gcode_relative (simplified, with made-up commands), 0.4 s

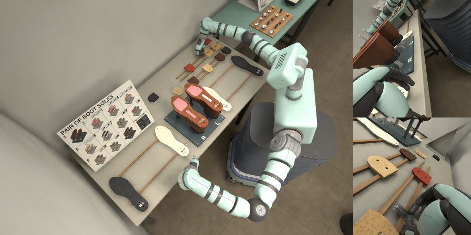R 599 -435 6, -20 10 -98, 49 87 -1, 0, tips 15 29 90, 16 44 91, 6 37 57. L 499 376 77, 0 0 -100, 0 100 0, 63, tips 13 -1 105, 18 -77 105, 3 -77 105. Base. Camera 513 680 1158, 11 -46 -88, -98 -22 -1

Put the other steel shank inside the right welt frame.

T1 G91 G1 X0.7 Y-1.0 Z5.0
T1 M100 (index) 0.7 -1.1 -0.6
T1 M100 (middle) 0.1 1.1 -1.5
T2 G91 G1 X0.0 Y0.0 Z0.0 A0.0 B0.0 C0.0 S63.4
